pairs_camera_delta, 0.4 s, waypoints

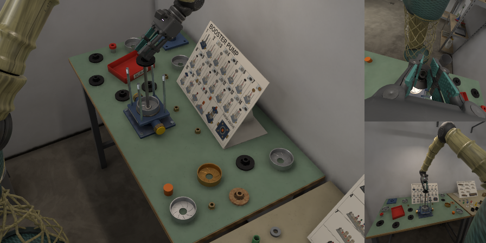R -127 -237 1334, -68 71 19, -48 -63 62, 20. Base. Camera 1112, 0 -70 -71

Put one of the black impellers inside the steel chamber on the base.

position x=-5 y=+110 z=+111 rotation rx=+0.1 ry=+0.0 rz=+0.0 grip=-8 | base forward=+0 left=+0 turn_left=+0.0
